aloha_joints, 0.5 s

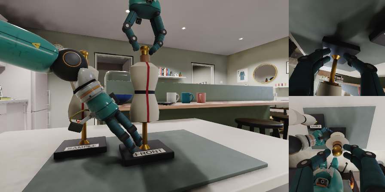R joints 141 62 -78 84 -63 107 -34, 506 -143 304, -1 2 -100, 4 -100 -2, 31, tips 0 -24 145, 12 24 147, -12 24 147. L joints 119 44 -91 96 -72 41 83, 503 -101 47, 1 -58 -82, 97 20 -13, 32, tips 0 25 145, 12 -24 146, -12 -24 147. Torso joints 374. Base. Head -19 0. Camera 179 -29 170, 95 -33 0, -33 -95 0
[2.082, 0.776, -1.595, 1.672, -1.249, 0.713, 1.445, 0.25, 0.000, 0.025, 0.145, 0.012, -0.024, 0.146, -0.012, -0.024, 0.147, 2.459, 1.076, -1.358, 1.471, -1.097, 1.869, -0.592, 0.24, 0.000, -0.024, 0.145, 0.012, 0.024, 0.147, -0.012, 0.024, 0.147, 0.374, 0.000, 0.000, 0.000, -0.332, 0.003]

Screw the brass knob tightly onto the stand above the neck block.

[2.076, 0.773, -1.597, 1.664, -1.247, 0.716, 1.440, 0.30, 0.000, 0.031, 0.146, 0.012, -0.024, 0.147, -0.012, -0.024, 0.147, 2.433, 1.078, -1.314, 1.480, -1.116, 1.886, -1.772, 0.25, 0.000, -0.025, 0.145, 0.012, 0.024, 0.147, -0.012, 0.025, 0.147, 0.374, 0.000, 0.000, 0.000, -0.332, 0.004]
